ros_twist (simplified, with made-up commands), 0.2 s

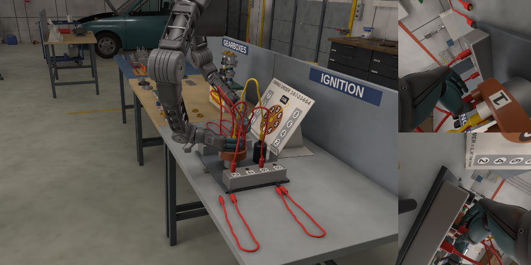R -153 128 898, 69 71 -14, -72 69 -2, 12, tips 7 32 124, 24 59 126, 4 60 125, -13 55 122. L -131 324 937, -90 -41 -14, 41 -91 1, 26, tips 17 -25 124, 21 -67 125, 4 -67 125, -13 -67 121. Base. Camera 101 1534 1500, -6 -92 -39, -100 6 2

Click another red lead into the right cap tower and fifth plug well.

right_twist: {linear: {x: 0.000, y: 0.000, z: 0.000}, angular: {x: 0.00, y: 0.00, z: 0.00}}
right_gripper: {position: 0.000}
right_thumb: {thumb_x: 0.000, thumb_y: 0.000, thumb_z: 0.000}
right_index: {index_x: 0.000, index_y: 0.000, index_z: 0.000}
right_middle: {middle_x: 0.000, middle_y: 0.000, middle_z: 0.000}
right_ring: {ring_x: 0.000, ring_y: 0.000, ring_z: 0.000}
left_twist: {linear: {x: 0.000, y: 0.000, z: 0.000}, angular: {x: 0.00, y: 0.00, z: 0.00}}
left_gripper: {position: 0.023}
left_thumb: {thumb_x: -0.008, thumb_y: -0.005, thumb_z: -0.001}
left_index: {index_x: 0.000, index_y: 0.000, index_z: 0.000}
left_middle: {middle_x: 0.000, middle_y: 0.000, middle_z: 0.000}
left_ring: {ring_x: 0.000, ring_y: 0.000, ring_z: 0.000}
cmd_vel: {linear: {x: 0.000, y: 0.000}, angular: {z: 0.00}}
